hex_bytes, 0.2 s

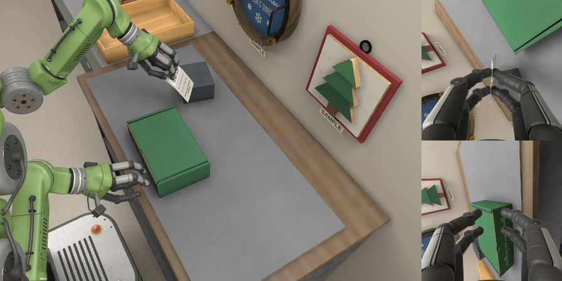R -161 787 453, 76 57 31, -54 82 -18, 32, tips 19 -24 146, 18 24 147, -18 24 146, -18 -24 146. L -96 698 778, 63 78 0, -75 61 24, 0, tips 18 6 146, 18 -6 147, -18 -7 146, -18 5 146. Base. Camera 904, 2 80 60, 100 -3 0

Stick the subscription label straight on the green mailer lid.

800800800800800800BFA8008008008008008008008008008008008009AE77480076B94C9D0FFF800800800800800800800800800800800800800800800
